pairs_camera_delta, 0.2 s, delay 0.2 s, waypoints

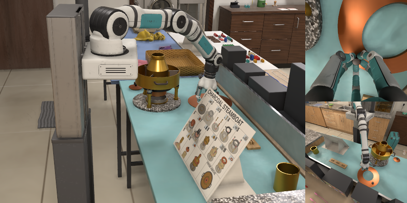R 273 7 2077, -17 92 36, 79 34 -50, 19, tips 0 -15 147, 16 -4 147, 10 16 146, -11 14 147, -16 -5 146. Base. Camera 847, 2 -92 -39

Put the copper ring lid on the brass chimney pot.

position x=+0 y=-9 z=-4 rotation rx=+0.7 ry=-3.5 rz=-2.1 grip=+2 thumb thumb_x=+0 thumb_y=-1 thumb_z=+0 index index_x=+1 index_y=+1 index_z=+0 middle middle_x=+0 middle_y=+1 middle_z=+0 ring ring_x=-1 ring_y=-1 ring_z=+0 little little_x=-1 little_y=-1 little_z=+0 | base forward=+0 left=+0 turn_left=+0.0
